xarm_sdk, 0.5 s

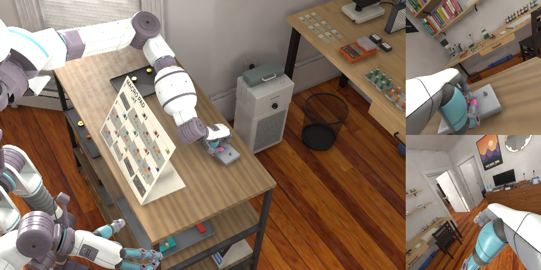R 653 -322 512, 41 70 -58, 88 -48 4, 119, tips 21 -14 152, 30 130 154, 6 130 155. L 679 427 32, 7 12 -99, -47 -87 -14, 4, tips 24 -40 134, 27 -73 136, 9 -56 79. Base. Camera 990 -926 1702, -18 63 -75, 95 30 2
right.set_servo_cartesian([653.2, -321.9, 512.2, 176.2, -54.3, 64.3])
right.set_gripper_position(850)
right.move_thumb(21.3, -13.6, 151.9)
right.move_index(29.9, 129.6, 153.6)
right.move_middle(5.8, 130.3, 154.5)
left.set_servo_cartesian([679.2, 427.3, 32.0, -172.0, -0.5, -28.4])
left.set_gripper_position(29)
left.move_thumb(24.2, -39.9, 133.6)
left.move_index(26.7, -72.6, 136.3)
left.move_middle(9.0, -56.2, 78.8)
base.move(0.0, 0.0, 0.0)

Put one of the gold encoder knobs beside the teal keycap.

right.set_servo_cartesian([653.0, -322.0, 511.3, 176.3, -54.3, 64.3])
right.move_thumb(21.2, -13.5, 151.9)
left.set_servo_cartesian([678.4, 427.2, 32.4, -172.0, -0.5, -28.4])
left.set_gripper_position(105)
left.move_thumb(24.3, -32.0, 134.1)
left.move_index(25.7, -82.2, 135.3)
left.move_middle(9.0, -55.5, 86.0)
base.move(-0.1, -0.1, 0.0)
